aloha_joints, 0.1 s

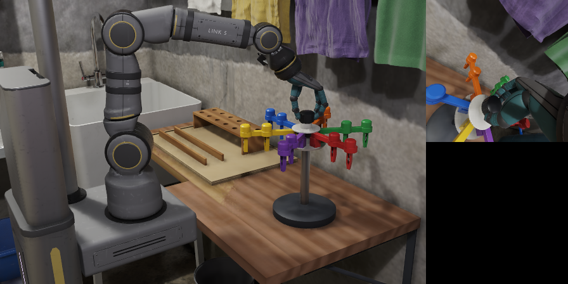R joints 28 -5 5 107 1 42 0, 456 -153 267, -1 1 -100, 92 -40 -2, 28, tips 11 19 104, 18 60 106, 3 58 105. Torso joints 501. Base. Camera -318 -1054 632, 46 82 -34, 86 -50 -3
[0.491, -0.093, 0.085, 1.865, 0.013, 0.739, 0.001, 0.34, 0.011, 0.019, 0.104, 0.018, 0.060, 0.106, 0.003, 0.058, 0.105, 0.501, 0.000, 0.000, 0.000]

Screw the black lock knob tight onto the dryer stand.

[0.494, -0.043, 0.255, 1.810, -0.487, 0.928, 0.912, 0.16, 0.015, 0.040, 0.098, 0.017, 0.043, 0.101, 0.004, 0.052, 0.103, 0.501, 0.000, 0.000, 0.000]
